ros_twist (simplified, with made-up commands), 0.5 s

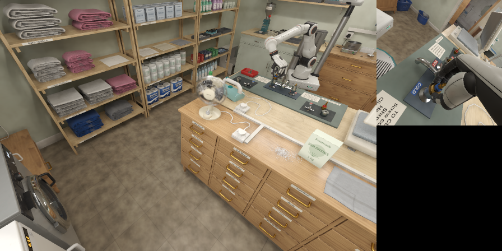R 512 -271 983, -1 -1 -100, 25 97 -1, 25, tips 21 42 176, 34 89 178, 8 88 177, -14 58 88, -30 56 79. Base. Camera 2167 -426 1662, -69 -29 -66, -40 91 2

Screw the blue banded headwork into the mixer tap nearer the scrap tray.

twist: {linear: {x: -0.003, y: 0.001, z: 0.000}, angular: {x: 0.01, y: -0.01, z: -1.57}}
gripper: {position: 0.010}
thumb: {thumb_x: 0.000, thumb_y: 0.000, thumb_z: 0.000}
index: {index_x: 0.000, index_y: 0.000, index_z: 0.000}
middle: {middle_x: 0.000, middle_y: 0.000, middle_z: 0.000}
ring: {ring_x: 0.001, ring_y: 0.003, ring_z: -0.011}
little: {little_x: -0.003, little_y: 0.004, little_z: -0.008}
cmd_vel: {linear: {x: 0.000, y: 0.000}, angular: {z: 0.000}}
